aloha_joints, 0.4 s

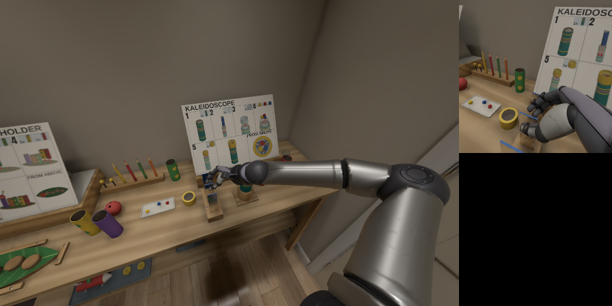R joints 132 62 40 122 75 18 -94, 493 -78 136, 2 68 -73, 100 -2 0, 18, tips 13 24 105, 20 55 105, 5 55 105, -9 34 55. Torso joints 675. Base. Head -19 39. Camera 132 -29 579, 73 -25 -64, -32 -95 0
[2.299, 1.088, 0.696, 2.135, 1.304, 0.321, -1.638, 0.23, 0.013, 0.024, 0.105, 0.020, 0.055, 0.105, 0.005, 0.055, 0.105, -0.009, 0.034, 0.055, 0.675, 0.000, 0.000, 0.000, -0.327, 0.687]

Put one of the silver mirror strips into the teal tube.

[2.299, 1.089, 0.696, 2.135, 1.302, 0.322, -1.637, 0.06, 0.013, 0.031, 0.105, 0.020, 0.048, 0.105, 0.005, 0.048, 0.105, -0.009, 0.034, 0.056, 0.675, 0.000, 0.000, 0.000, -0.327, 0.687]
